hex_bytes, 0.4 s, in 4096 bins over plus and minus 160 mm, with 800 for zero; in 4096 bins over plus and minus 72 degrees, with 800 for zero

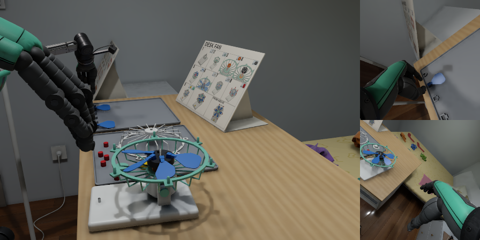R -151 120 274, 0 100 0, 92 0 40, 96, tips 15 -12 123, 21 106 124, 4 106 125, -13 107 122, -28 104 102. L -353 345 1298, 1 100 -1, 26 -1 -96, 6, tips 15 -31 124, 15 -62 126, 7 -43 74, -10 -40 66, -21 -39 60. Base. Camera 442, 0 34 94, 100 1 0

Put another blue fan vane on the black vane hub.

8008008008008008000008008008008008008008008008008008008008008008007E57658138007F97F6EF7800800800800800800800800800800800800800800800800800800
